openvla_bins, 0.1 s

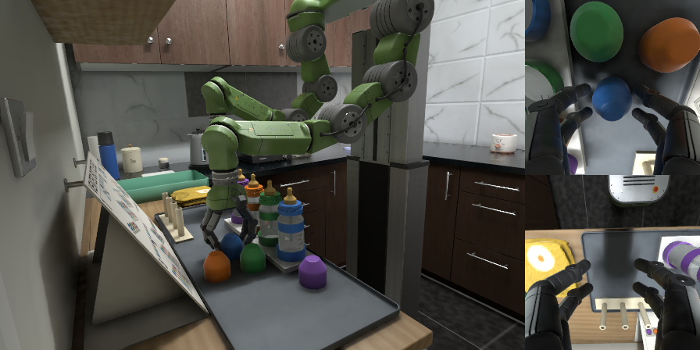R -138 -24 1045, 5 98 22, 48 17 -86, 56, tips 19 -36 147, 18 36 147, -18 36 147, -18 -37 147. L -77 162 741, 5 97 22, -88 15 -45, 57, tips 18 36 147, 18 -36 146, -18 -36 147, -18 37 147. Base. Camera 354, -5 -97 -22

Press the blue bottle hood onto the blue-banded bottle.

128 128 128 128 128 128 114 128 128 128 128 128 128 128 128 128 128 128 128 128 130 129 128 128 128 79 128 124 128 128 132 128 128 132 128 128 124 128 128 128 128
